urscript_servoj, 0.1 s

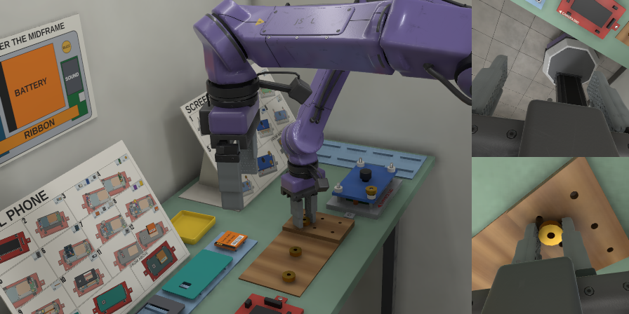R joints 119 14 14 97 -34 -33 87, 497 -224 31, 1 0 -100, -70 -71 0, 27. L joints 152 36 33 89 -13 -102 57, 518 277 394, 0 0 -100, 0 -100 0, 94. Torso joints 796. Base. Camera 328 1031 803, 22 -88 -43, -97 -21 -7
servoj([2.0701, 0.2361, 0.2481, 1.6922, -0.5900, -0.5816, 1.5148]) # right
rq_move(183) # right
servoj([2.6524, 0.6279, 0.5767, 1.5536, -0.2182, -1.7729, 0.9987]) # left
rq_move(0) # left
set_torso([0.796])
set_base([0.000, 0.000, 0.0000])

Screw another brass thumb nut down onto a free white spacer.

servoj([2.0875, 0.2407, 0.2484, 1.7033, -0.5851, -0.5912, 1.5150]) # right
rq_move(255) # right
